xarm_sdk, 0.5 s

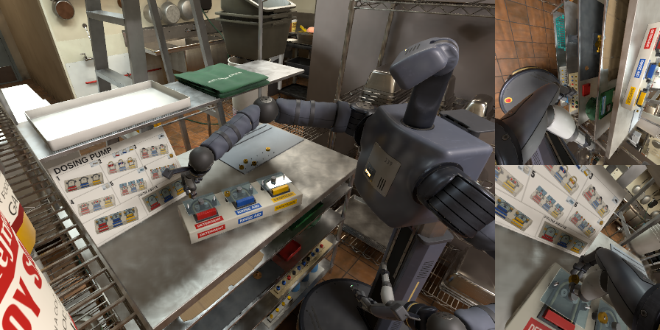R 673 -215 124, 0 0 -100, 36 -93 0, 13, tips 15 31 124, 24 59 125, 6 60 125, -11 43 56, -22 42 51. L 193 176 51, -13 -99 -5, -51 3 86, 96, tips 15 12 123, 21 -106 124, 4 -106 125, -13 -107 122, -28 -104 102. Base. Camera 608 601 771, -14 -82 -56, -98 18 -1
right.set_servo_cartesian([673.3, -214.6, 124.2, -179.8, 0.0, 21.2])
right.set_gripper_position(117)
right.move_thumb(15.3, 31.0, 124.1)
right.move_index(24.2, 58.6, 125.0)
right.move_middle(5.8, 59.8, 125.1)
right.move_ring(-10.5, 42.9, 55.6)
right.move_little(-22.0, 41.9, 50.7)
left.set_servo_cartesian([193.4, 176.2, 51.4, 93.4, -30.7, -9.5])
left.set_gripper_position(850)
left.move_thumb(15.1, 12.0, 123.1)
left.move_index(21.1, -105.7, 124.2)
left.move_middle(4.0, -106.2, 125.3)
left.move_ring(-12.5, -106.9, 121.5)
left.move_little(-28.1, -104.4, 102.2)
base.move(0.0, 0.0, 0.0)

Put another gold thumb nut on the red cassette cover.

right.set_servo_cartesian([689.7, -187.2, 123.9, -179.8, -0.1, 21.8])
right.set_gripper_position(1)
right.move_thumb(16.2, 44.8, 120.1)
right.move_index(23.3, 54.2, 123.5)
right.move_middle(5.6, 52.1, 121.5)
right.move_ring(-10.3, 42.4, 55.8)
right.move_little(-21.6, 41.4, 51.1)
left.set_servo_cartesian([193.2, 176.1, 51.5, 93.4, -30.7, -9.5])
